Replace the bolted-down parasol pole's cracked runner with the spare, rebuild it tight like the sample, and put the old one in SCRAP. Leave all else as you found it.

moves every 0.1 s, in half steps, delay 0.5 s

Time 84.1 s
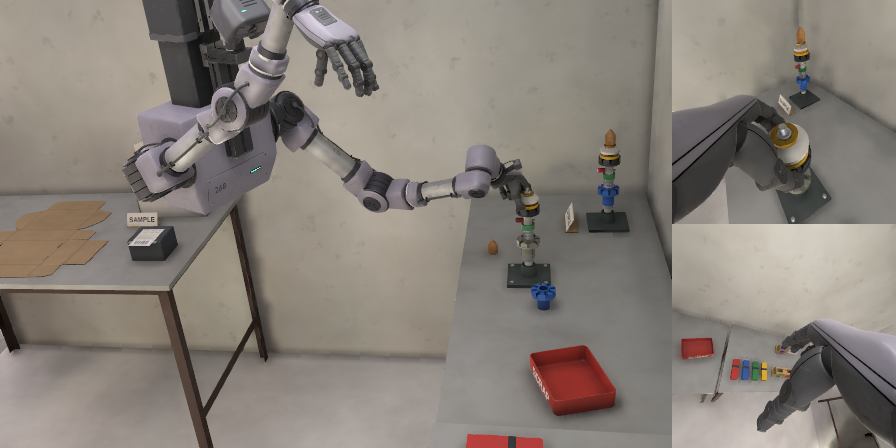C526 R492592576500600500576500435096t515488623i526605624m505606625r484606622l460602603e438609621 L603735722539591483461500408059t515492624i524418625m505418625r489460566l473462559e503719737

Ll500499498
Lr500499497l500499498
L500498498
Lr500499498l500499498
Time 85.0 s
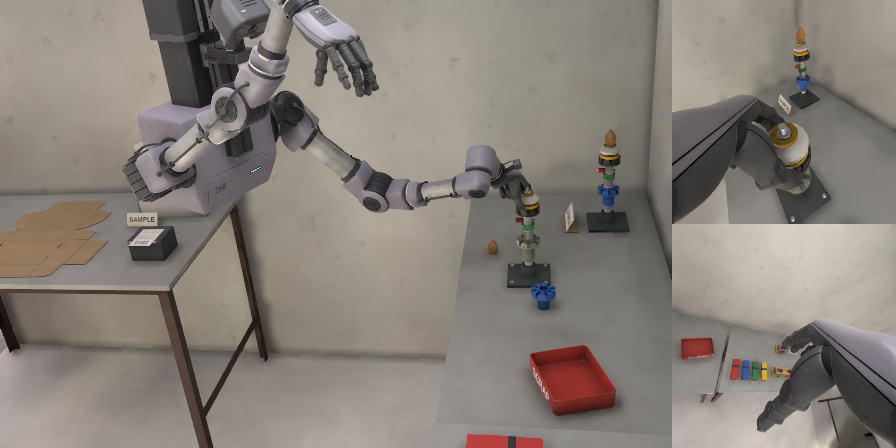C526 R492592576500600500576500435096t515488623i526605624m505606625r484606622l460602603e438609621 L603735722538591484461500408057t515491624i524419625m505419625r488459557l473461552e503719736

L500434500
L501432504500502500500
L501438510
L519454532500506500500
L538474555500508502500
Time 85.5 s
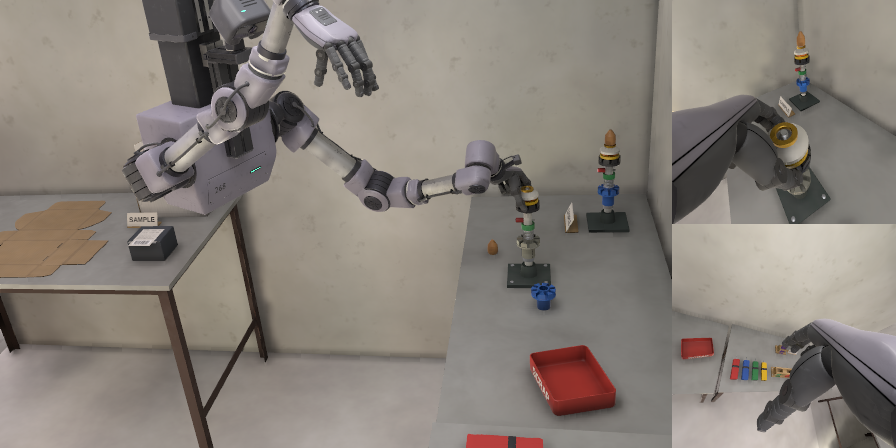C526 R492592576500600500576500435096t515488623i526605624m505606625r484606622l460602603e438609621 L603731722539591483461500408057t515490624i524419625m505419625r488458556l472460551e504718736

L547498574500510502500
L550522582500510500500
L540552579500510500500
L526572571500508500500
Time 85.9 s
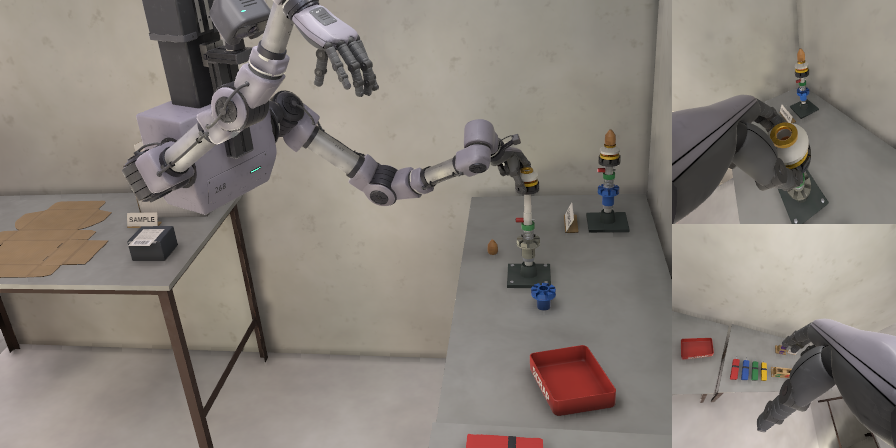C526 R492592576500600500576500435096t515488623i526605624m505606625r484606622l460602603e438609621 L603717723538591483460500408057t515490624i524419625m505419625r488458556l472460551e509713736

L515586562500508500500
L506592554502510500500
L499598547502510500500
L494602539500510500500
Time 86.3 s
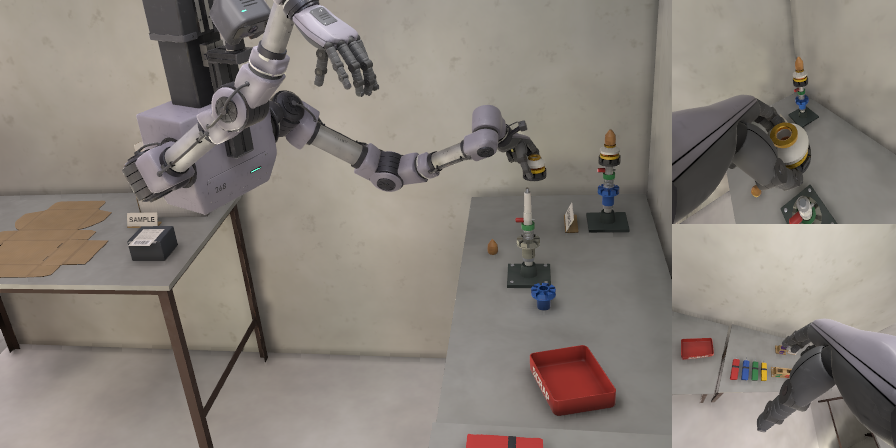C526 R492592576500600500576500435096t515488623i526605624m505606625r484606622l460602603e438609621 L613716737536591481453500412057t515491624i524419625m505419625r488458556l472460551e513708748

L491604534500510500500
L490604530500510500500
L490606526500510500500
L489604522500512500500
